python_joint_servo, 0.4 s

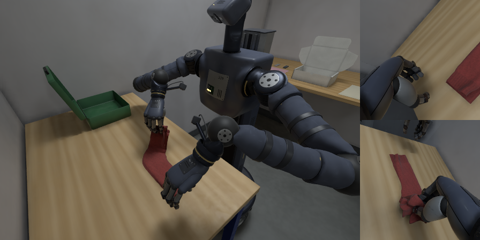R joints 64 33 -61 131 -125 84 -140, 416 -14 98, 4 4 -100, 69 72 5, 2, tips 16 34 125, 21 51 126, 1 50 126, -13 48 122, -28 49 109. L joints 52 66 -43 122 62 -77 37, 506 276 98, 0 -1 -100, -98 19 0, 38, tips 15 -20 124, 21 -73 125, 4 -73 125, -12 -73 122, -27 -75 110. Torso joints 580. Base. Camera 662 525 540, -45 -70 -56, -83 56 -2
right.servo_j([1.115, 0.583, -1.071, 2.290, -2.187, 1.462, -2.438])
right.gripper.move(0.002)
right.move_thumb(0.016, 0.034, 0.125)
right.move_index(0.021, 0.051, 0.126)
right.move_middle(0.001, 0.050, 0.126)
right.move_ring(-0.013, 0.048, 0.122)
right.move_little(-0.028, 0.049, 0.109)
left.servo_j([0.904, 1.155, -0.742, 2.126, 1.076, -1.344, 0.638])
left.gripper.move(0.038)
left.move_thumb(0.015, -0.020, 0.124)
left.move_index(0.021, -0.073, 0.125)
left.move_middle(0.004, -0.073, 0.125)
left.move_ring(-0.012, -0.073, 0.122)
left.move_little(-0.027, -0.075, 0.110)
torso.move(0.580)
base.move(0.000, 0.000, 0.000)

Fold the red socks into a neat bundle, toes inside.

right.servo_j([1.200, 0.381, -1.090, 2.046, -2.106, 1.406, -2.624])
right.gripper.move(0.001)
right.move_thumb(0.020, 0.074, 0.105)
right.move_index(0.018, 0.028, 0.114)
right.move_middle(0.005, 0.038, 0.119)
right.move_ring(-0.013, 0.047, 0.122)
right.move_little(-0.028, 0.050, 0.109)
left.servo_j([0.902, 1.155, -0.742, 2.126, 1.075, -1.342, 0.638])
left.move_middle(0.004, -0.074, 0.125)
